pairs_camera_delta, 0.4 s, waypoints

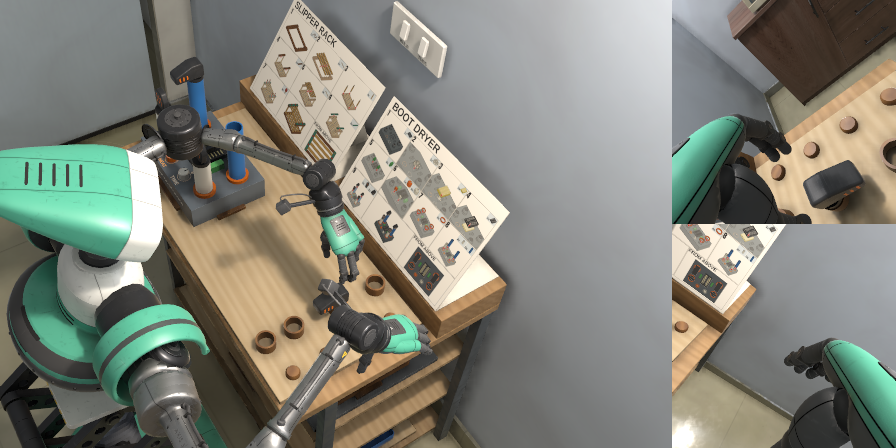R 96 236 1458, -5 63 77, 84 -39 38, 96, tips 15 -12 123, 21 106 124, 4 106 125, -13 107 122, -28 104 102. L 1 93 1781, -4 62 78, -54 -67 51, 63, tips 15 -8 124, 24 -85 126, 7 -86 126, -10 -41 66, -21 -39 60. Base. Camera 2378, 5 -63 -77

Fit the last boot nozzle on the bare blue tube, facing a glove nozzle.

R: position x=+0 y=+0 z=+0 | L: position x=+4 y=+45 z=+41 rotation rx=-0.4 ry=-0.6 rz=-0.2 grip=+1 thumb thumb_x=+0 thumb_y=+0 thumb_z=+0 index index_x=+0 index_y=+0 index_z=+0 middle middle_x=+0 middle_y=+0 middle_z=+0 ring ring_x=+0 ring_y=+0 ring_z=-1 little little_x=+0 little_y=+0 little_z=+0 | base forward=+0 left=+0 turn_left=+0.0
